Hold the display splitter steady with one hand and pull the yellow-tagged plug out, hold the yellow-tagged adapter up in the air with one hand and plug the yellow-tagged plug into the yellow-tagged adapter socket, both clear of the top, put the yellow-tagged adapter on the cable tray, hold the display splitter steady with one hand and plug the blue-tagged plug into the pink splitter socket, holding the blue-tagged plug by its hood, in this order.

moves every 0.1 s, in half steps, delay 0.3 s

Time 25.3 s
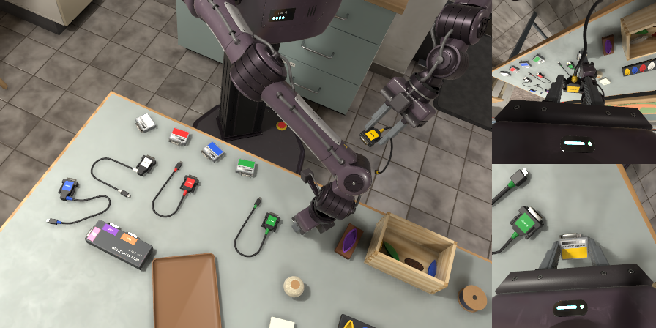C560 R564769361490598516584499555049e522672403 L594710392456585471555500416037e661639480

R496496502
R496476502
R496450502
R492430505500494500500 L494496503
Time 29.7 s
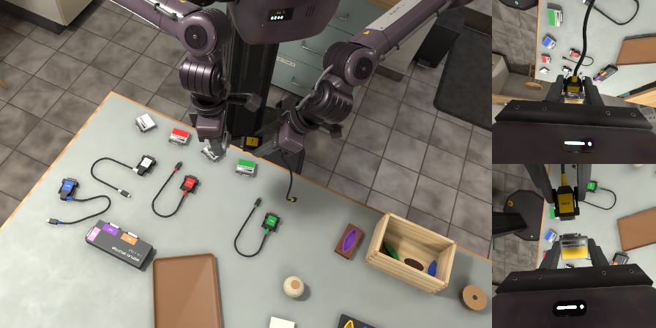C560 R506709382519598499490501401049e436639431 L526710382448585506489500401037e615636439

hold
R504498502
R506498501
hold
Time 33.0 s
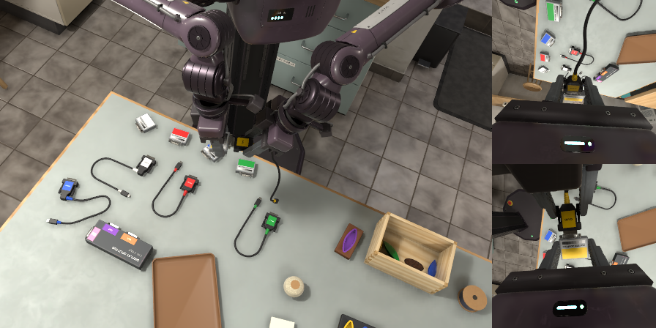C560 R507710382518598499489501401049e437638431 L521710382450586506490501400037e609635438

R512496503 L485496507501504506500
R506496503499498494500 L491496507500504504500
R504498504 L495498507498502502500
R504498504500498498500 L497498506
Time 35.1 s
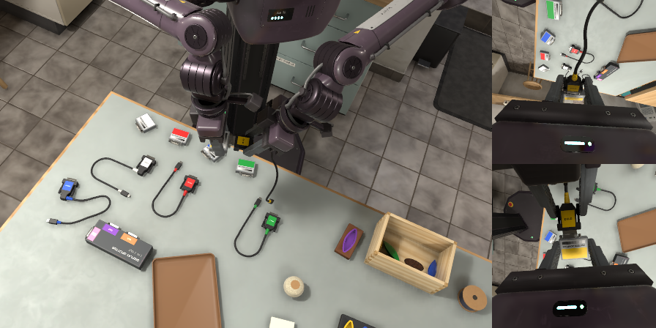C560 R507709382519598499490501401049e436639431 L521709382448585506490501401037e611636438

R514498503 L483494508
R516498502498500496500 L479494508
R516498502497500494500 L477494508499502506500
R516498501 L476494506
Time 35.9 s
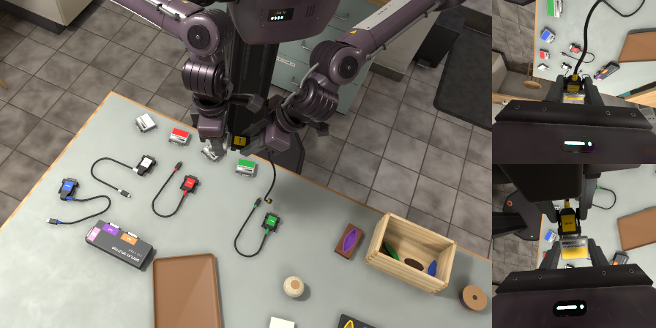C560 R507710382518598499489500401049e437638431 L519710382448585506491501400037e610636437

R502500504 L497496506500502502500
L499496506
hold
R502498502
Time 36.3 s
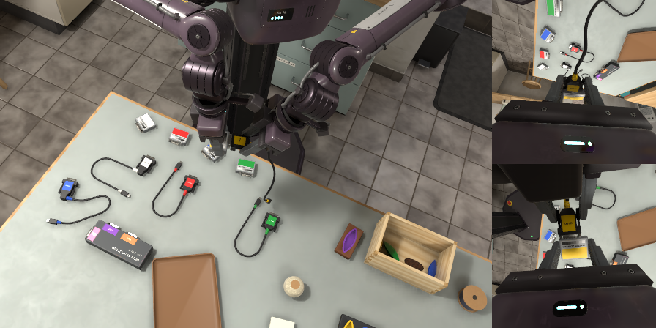C560 R507709382518598499490501401049e436639431 L519709382448585506491501400037e610636437

hold
hold
hold
L498498504498502502519
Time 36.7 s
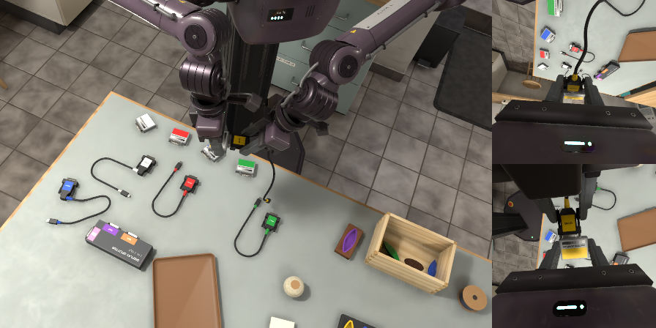C560 R506709382519598499490501401049e436639431 L519709382448585506491501400037e610636437

hold
hold
L502498504500502500500
hold
hold
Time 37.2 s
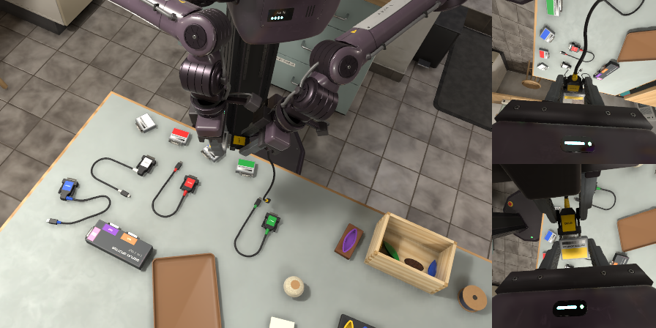C560 R507709382519598499490501400049e436639431 L519709382447585506491501400051e610637437

L504492504
L514480503
L528458499
L542432498
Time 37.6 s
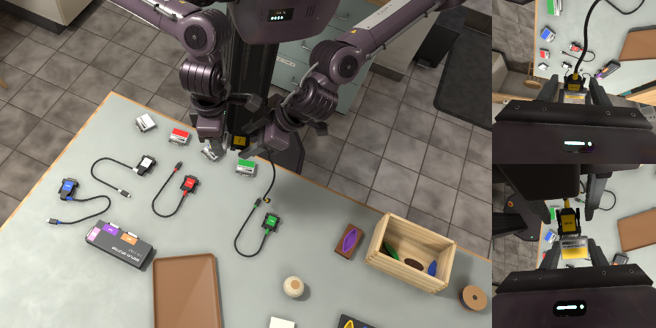C560 R507709382519598499490501400049e436639431 L519709382447585506490501401056e610636437

R500498496500506500500 L550422499
R496498478500518500500 L542432500
R492498455498530500500 L528454499
R487500429498546498500 L514478501
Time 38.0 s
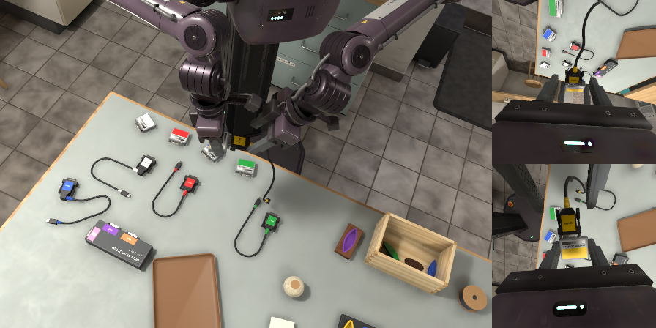C560 R507709382519598499490501400049e436639431 L524701382447585506490501401056e613633440

R484500411498562498500e528490475
R480498397498572498500e539486468
R480496389496576498500e545490462
R479498387496576498500e552496455 L502498504
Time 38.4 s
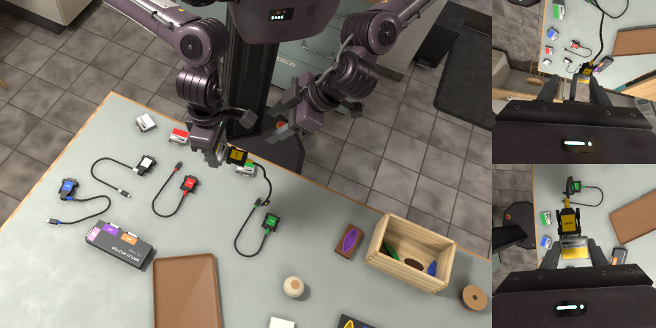C560 R505710372519598494468500405049e438639429 L531690381447585506490501401056e616628444

R480500391496576498500e560500452
R478502398496572498500
R480512410496564500500
R484536431496548500500
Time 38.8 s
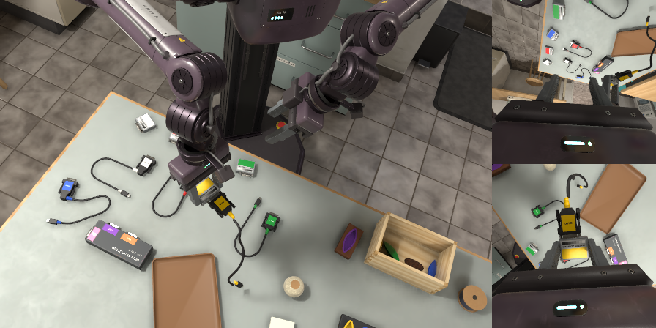C560 R500710348514598484422501437049e447637421 L531690381447585506490501401056e616628444

R490564457498532502500e530546459
R492590479500518502500e515560462
R495610494502508500500e503568470
R496618502502502500500e498576474 Le494498501
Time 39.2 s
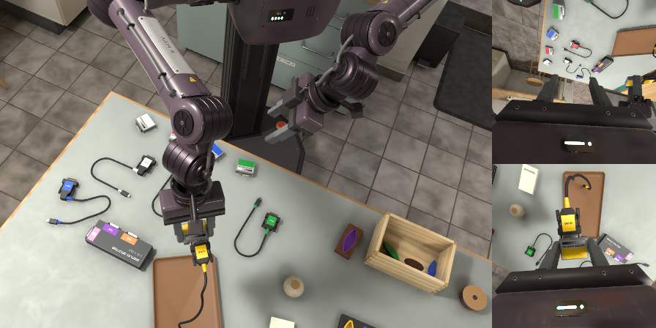C560 R495714328505597478402500479049e459640411 L531690381447585506490501401056e616628444

R496612504502500500500e500572478
R498598504502500500500
R500576504
R500546504500500500500
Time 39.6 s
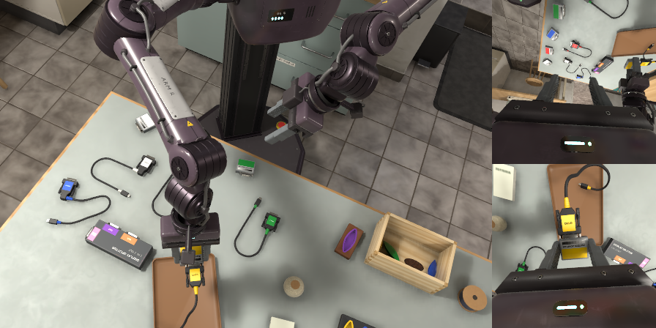C560 R494737325502598479401499488049e459654405 L531690381447585506490501401056e616628445

R500522504
R500506504
hold
hold
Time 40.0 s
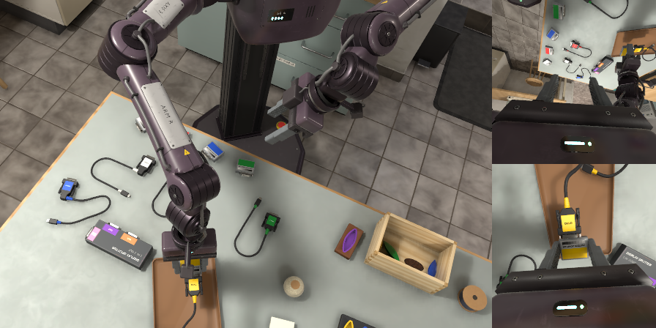C560 R493755325502598481401500488049e460663402 L531690381447585506490501401056e616628445

hold
hold
hold
R502496502
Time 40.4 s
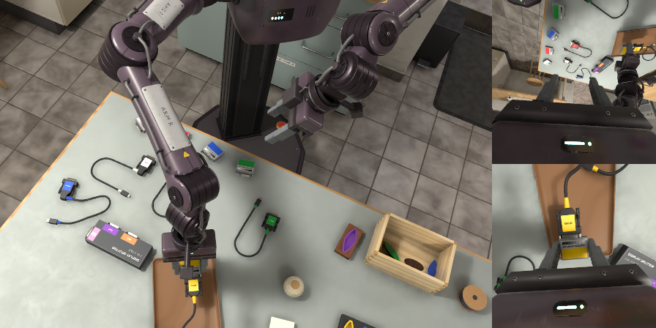C560 R493756325502598481401500488049e460663402 L531690381447585506490501401056e616628445

hold
hold
R500506504
R500516504
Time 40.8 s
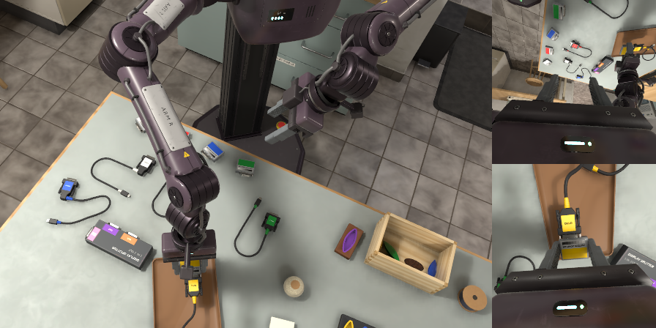C560 R493756325502598481401500488049e460663402 L531690381447585506490501401056e616628445

R500528504
R502536504
R502536504
R500532502
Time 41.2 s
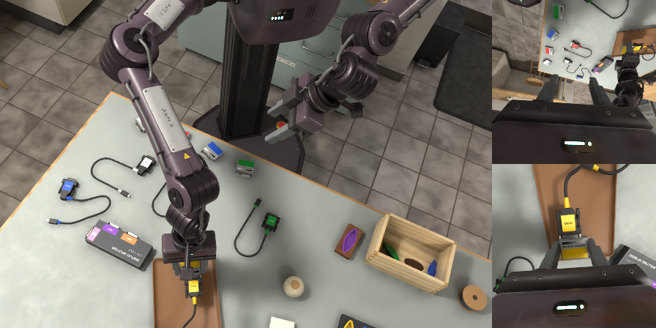C560 R493758325502598481401500488049e460664402 L531690381447585506490501401056e616628445

R500520502
R500508504498500500515
hold
R500498504
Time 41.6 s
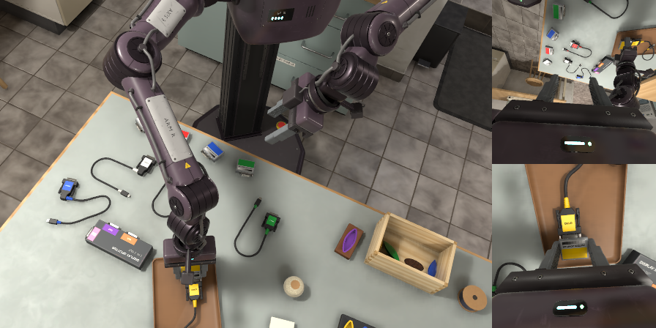C560 R493766325502598481401500488049e462668401 L531690381447585506490501401056e616628445

hold
hold
hold
hold
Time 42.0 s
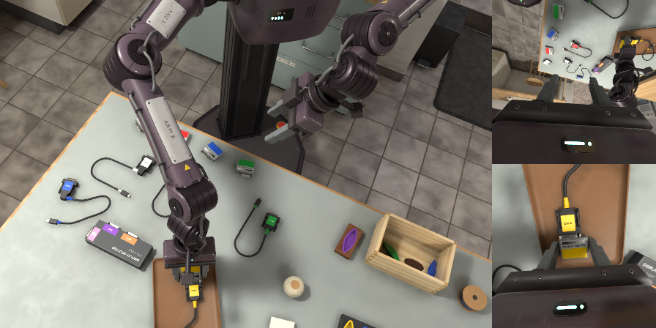C560 R493768325502598480401500488062e462669401 L531690381447585506490501401056e616628445

hold
R500480504 L500498504500500500532
R500458504500500500524
R500428504500502500500 L502498504
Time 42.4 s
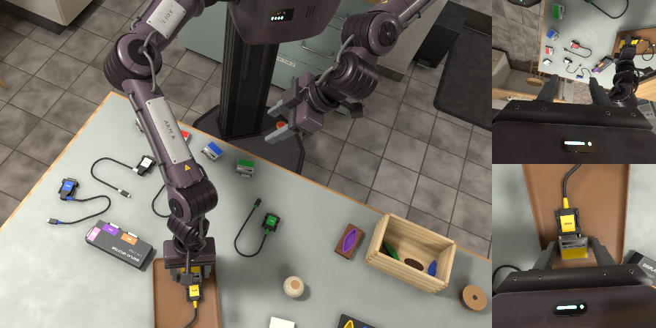C560 R493768325502598480401500488064e462669401 L531690381447585506490501401056e616628445

R497410506502506500500 L504500504
R485422511506516501500 L504504502
R471448517510530501500 L504508500
R456472524514546499500e506490499 L506512495
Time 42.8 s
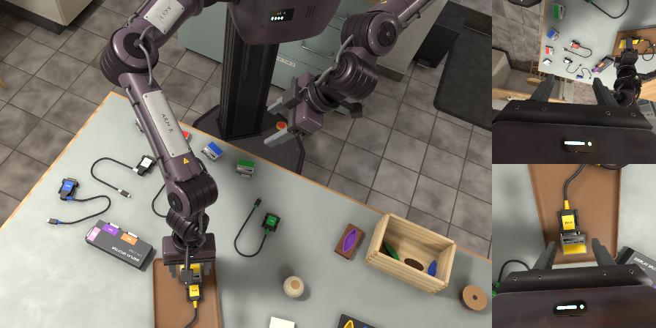C560 R493759325502598480401500488064e460665402 L531690381447585506490501401077e615628445

R442488529516560499500 L507516493
R435496536520568496500 L509518493500498500500
R433498538519572492500 L509520493
R433500538519574490500e486512505 L509520493
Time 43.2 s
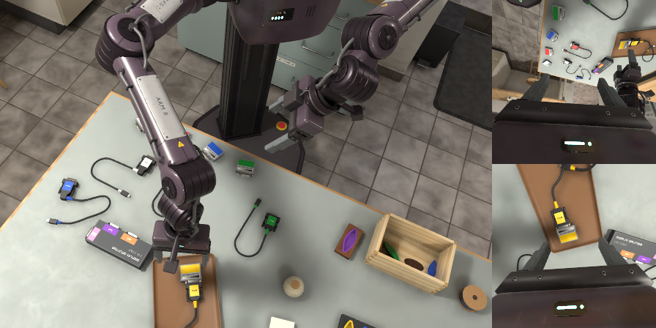C560 R487747328499599487401500511088e458660404 L531692380447585506490501401088e616628444

R433502538519574488500e488506505 L509520493498500500500
R435502534515572485500e477512510 L509520491
R437504532512572483500e467512517 L509520493
R435508532510574481500e456516526 L509520493500498500500
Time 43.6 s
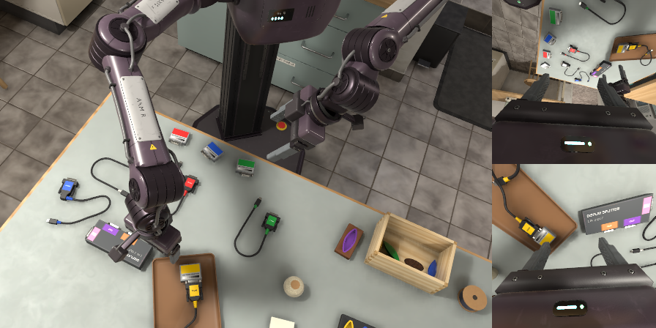C560 R472747335501600502420500561088e454662405 L533697378447585506491501400088e616631443

R435508530508574479500e447522535 L509520493
R437512530504572478500e442526546 L509518493
R436514526500572478500 L509518493
R440514522498566480500 L509518493
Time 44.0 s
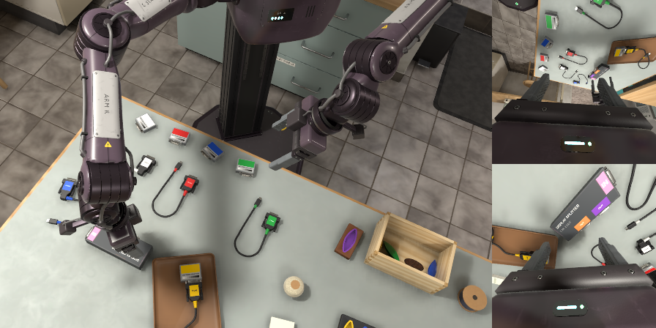C560 R457748342517598506466500594088e445664411 L535701375447585505491501400088e616633441

R448512519496558482500 L508516495498498500500
R463508513497542486500 L508512497
R475506510497528492500 L506508499
R488502505498514496500
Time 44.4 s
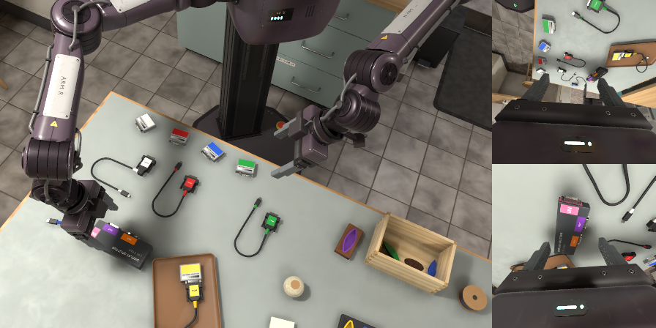C560 R442752347535593491524500597088e428671428 L536706373447585505491500400088e616635440

hold
hold
hold
hold
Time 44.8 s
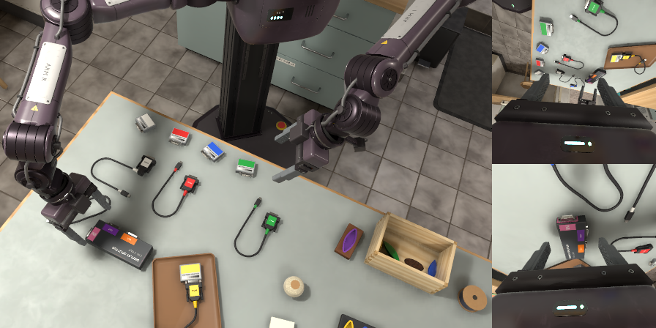C560 R437754349538591483542500591088e424673433 L537708372447585504492500400088e617636439

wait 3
R506506501500502500500
R510516499
R516530499
R520540496
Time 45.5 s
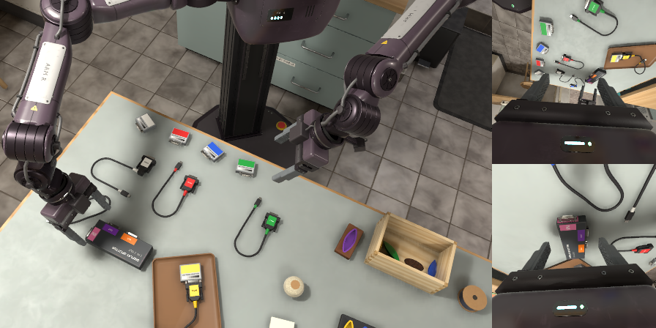C560 R437754348538591483541500591088e424673433 L537708372447585504492500400088e617636439

R520544494
R518540494498500500460
R514528499498500500460
R508514501498502500460 L500498504
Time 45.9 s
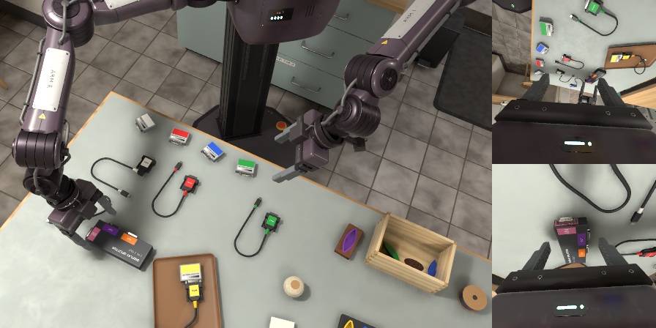C560 R440760347538591483542499591088e425674431 L537708372447585504492500400088e617636439

R504502502
R502498504500500500460
R502496502500500500460
R502496502500500500490
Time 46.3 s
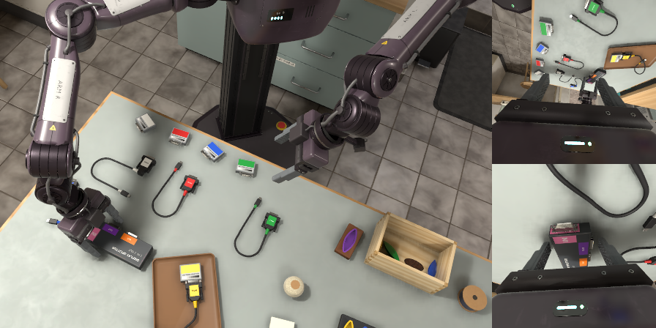C560 R442767346538591482542500591080e426676430 L537708372447585504492500400088e617636439

R502496502500500500490
R502496504500500500490
hold
hold
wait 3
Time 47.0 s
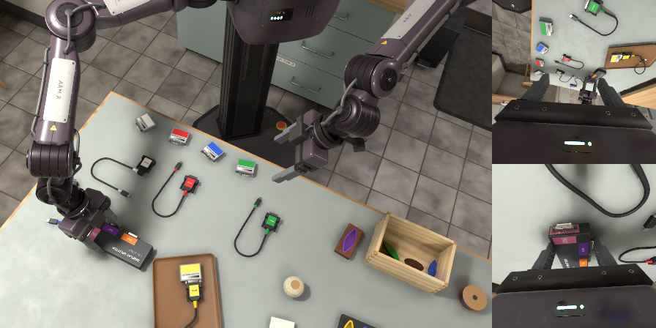C560 R442767346538591482543500590066e426676430 L537708372447585504492500400088e616636439

R500476502
R502452504
R509426505500498500500 L500500504
R515412511 L501502506
R534426517500494500500 L496506504
R555452527500492500500 L492512505
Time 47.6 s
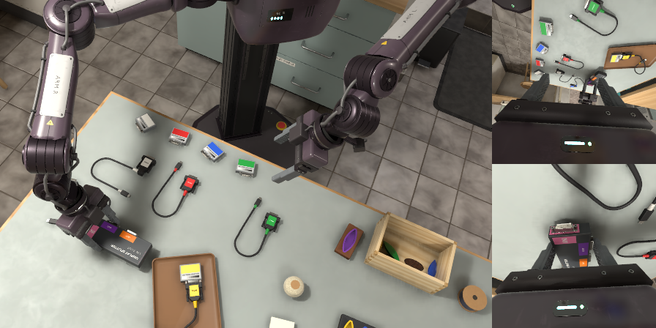C560 R443761346537591482543500590066e426675431 L537708372447585504492500400088e617636439

R582468535500488498500 L488520503
R598472543500484498500 L486524503
R609472548500482500500 L484526505
R611470552498482500500 L484526505
